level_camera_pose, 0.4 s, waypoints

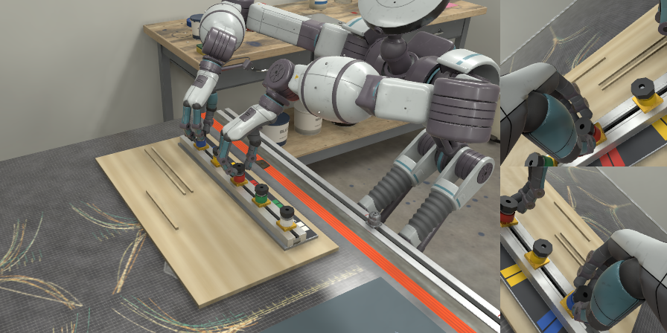R -133 712 1379, -1 100 -3, -56 -3 -83, 23, tips 21 36 153, 34 77 154, 9 81 154. L -20 714 1193, -2 100 -3, 89 3 45, 24, tips 22 -36 153, 33 -80 154, 9 -81 154. Base. Camera 806, 0 52 86, 100 -1 0
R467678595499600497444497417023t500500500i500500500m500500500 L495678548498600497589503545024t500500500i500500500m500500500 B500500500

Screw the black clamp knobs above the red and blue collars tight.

R466678594497600499404497472008t504517496i499492497m500493498 L495678548497600500598503482009t500484495i499507498m500509497
